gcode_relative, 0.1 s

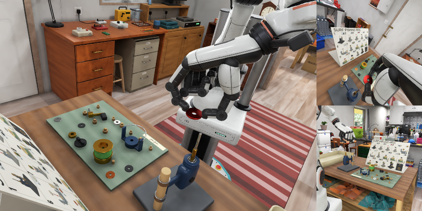R 598 28 255, 12 0 -99, 3 -100 1, 16, tips 25 40 155, 25 90 156, 9 64 90, -14 60 80, -31 59 73. Base. Camera 1015 96 520, -79 -30 -53, -43 89 15

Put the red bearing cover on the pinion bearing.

G91 G1 X1.9 Y8.0 Z-2.0 A0.1 B0.0 C1.0 S0.6
